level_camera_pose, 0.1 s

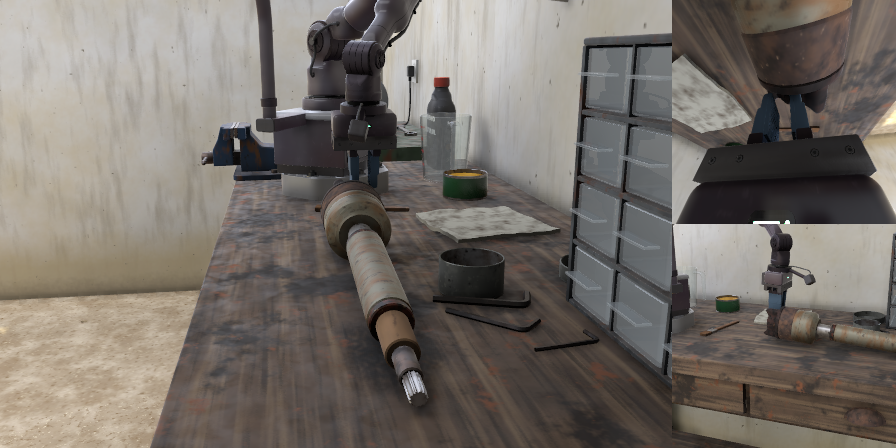R 39 189 1017, -1 100 8, -100 0 -7, 17. Camera 1169, -1 25 97, 100 2 0
R510547504499600508400500493017

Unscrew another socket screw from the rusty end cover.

R510548505494600508400495492017
